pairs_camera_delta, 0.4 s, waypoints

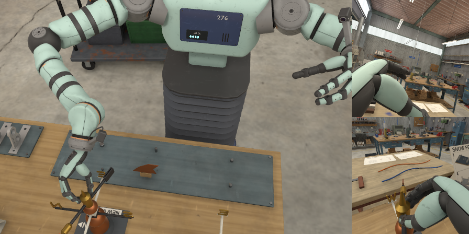R -232 197 836, 40 90 20, -83 44 -34, 19, tips 9 23 104, 18 56 106, 6 54 105. L 236 -58 591, -93 34 11, -7 -46 89, 81, tips 13 10 103, 18 -89 104, 3 -89 105. Base. Camera 997, 0 -61 -79

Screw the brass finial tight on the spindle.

R: position x=+2 y=+3 z=+0 rotation rx=+0.3 ry=-5.7 rz=-7.3 grip=+21 thumb thumb_x=+4 thumb_y=-11 thumb_z=+0 index index_x=+1 index_y=+9 index_z=-1 middle middle_x=+0 middle_y=+11 middle_z=+0 | L: position x=+2 y=+1 z=+0 rotation rx=+0.1 ry=+0.0 rz=+0.0 | base forward=+0 left=+0 turn_left=+0.0
